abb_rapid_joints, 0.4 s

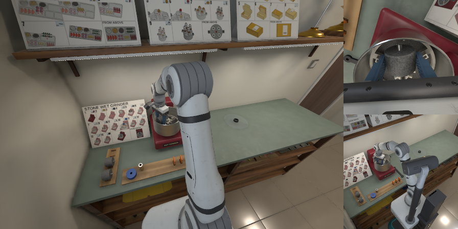R joints -4 24 99 0 57 -115, 589 38 214, 0 0 -100, 88 48 0, 55. Torso joints 548. Base. Camera 7 127 731, 75 -21 -63, -27 -96 0
MoveAbsJ [-4.0,24.3,98.8,0.1,56.9,-114.9], vmax, fine, tool0;
g_MoveTo 55.2;
Set_torso [548.3];
Set_base [0.0,0.0,0.0];

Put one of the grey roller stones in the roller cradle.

MoveAbsJ [-4.1,25.4,100.1,0.1,54.4,-114.8], vmax, fine, tool0;
g_MoveTo 44.2;
Set_base [0.1,0.0,0.0];
